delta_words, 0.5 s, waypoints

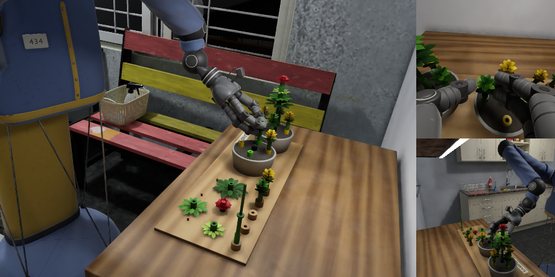R 183 437 954, 76 56 -35, -42 0 -91, 26, tips 0 -26 176, 15 23 178, -15 22 178. Base. Camera 571, 4 46 89, 100 -8 0

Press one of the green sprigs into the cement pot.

R left 1 down 11 close 17t500513495i500489496m500491497 B500500500
